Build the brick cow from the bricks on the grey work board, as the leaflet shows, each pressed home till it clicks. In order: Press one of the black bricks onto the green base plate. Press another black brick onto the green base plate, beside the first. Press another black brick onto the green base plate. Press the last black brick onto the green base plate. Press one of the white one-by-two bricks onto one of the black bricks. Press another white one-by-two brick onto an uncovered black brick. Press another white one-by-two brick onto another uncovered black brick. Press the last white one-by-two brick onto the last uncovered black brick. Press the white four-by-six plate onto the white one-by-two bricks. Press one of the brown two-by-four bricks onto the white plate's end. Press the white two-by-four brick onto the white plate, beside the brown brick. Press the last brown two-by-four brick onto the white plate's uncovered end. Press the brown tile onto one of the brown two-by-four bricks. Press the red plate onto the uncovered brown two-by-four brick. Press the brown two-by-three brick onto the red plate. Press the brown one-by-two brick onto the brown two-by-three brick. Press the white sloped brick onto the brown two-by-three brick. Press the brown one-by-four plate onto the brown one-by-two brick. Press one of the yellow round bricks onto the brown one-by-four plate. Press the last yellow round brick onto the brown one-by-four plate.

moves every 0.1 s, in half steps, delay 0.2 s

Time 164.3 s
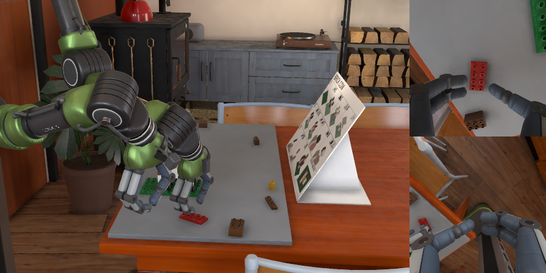C519 R472611470500600500435500424010t500486630i512513631m488513631e386576495 L493642530500600501556500583033t500526630i512476631m488475631e425567576

hold
hold
Rt500499500i500501500m500501500 L498514501498500501500
R498500501t500490500i500510500m500510500 L497530499
Rt500484500i500516500m500516500 L497538499
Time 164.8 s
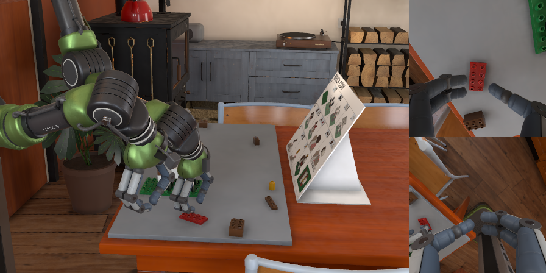C519 R472611470500600500435500424010t500486630i512513631m488513631e386576495 L493642530500600501556500583033t500526630i512476631m488475631e425567576

L498536501
L498526501
L499518503
L499508503499500498500
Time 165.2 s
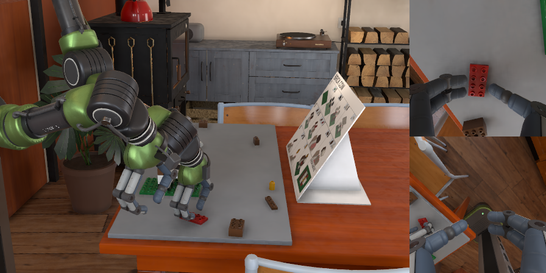C519 R472611470500600500435500424036t500473630i512526631m488526631e386576495 L493647530499600500556500583033t500526630i512476631m488475631e426567575

hold
hold
hold
Lt500495500i500505500m500505500
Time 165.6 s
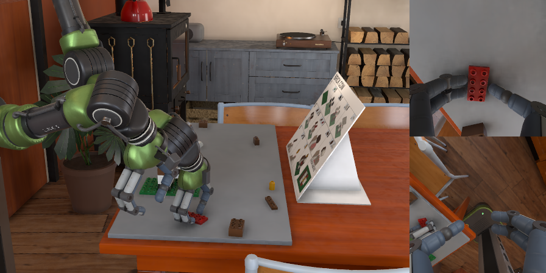C519 R472611470500600500435500424042t500470630i512529631m488529631e386576495 L493649530500600500556500583033t500526630i512476631m488475631e426566575

hold
Lt500495500i500505500m500505500
Lt500495500i500502500m500505500
Lt500498499i500501499m500501499
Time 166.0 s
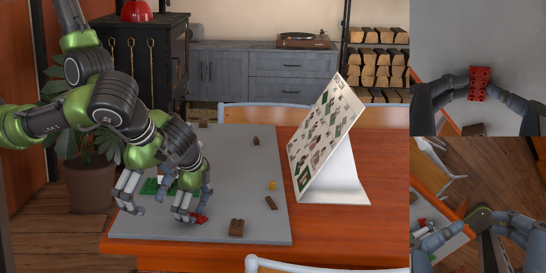C519 R472611470500600500435500424042t500470630i512529631m488529631e386576495 L493649530500600500556500583026t500522630i512479631m488479631e426566575

Lt500497498i500502499m500502499
Lt500498498m500502498
Lt500497499i500504499m500504499
Li500503499m500503499
hold
L498498501
hold
L498498501
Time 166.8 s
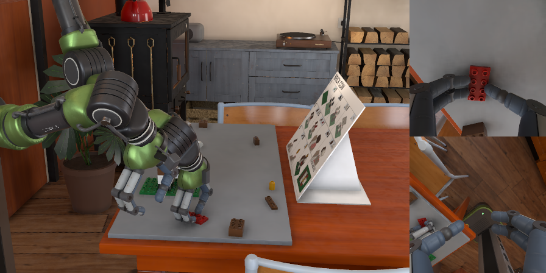C519 R472611470500600500435500424042t500470630i512529631m488529631e386576495 L493649530500600500556500583022t500519628i512480630m488480631e426566575

L499498503
L499496503
hold
L499494503
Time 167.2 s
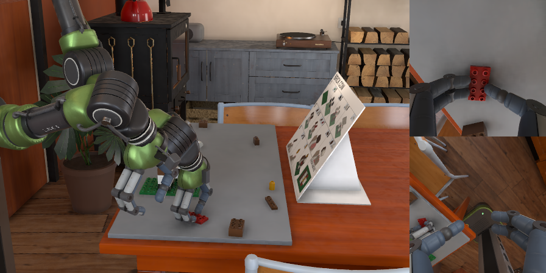C519 R472611470500600500435500424042t500470630i512529631m488529631e386576495 L493648530500600500556500583021t500519629i512481630m488480630e426566575

L498494501t500497499
L497484504500502500500
L496466506500504500500
L488448526498520501500
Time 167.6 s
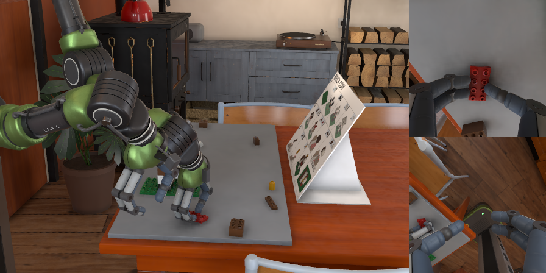C519 R472611470500600500435500424042t500470630i512529631m488529631e386576495 L493648530500600500556500583021t500519629i512481630m488481630e426567575

L474430557498544501500
R497498504 L460422591500568500500
L449414614499582498500
L444420627499588498500
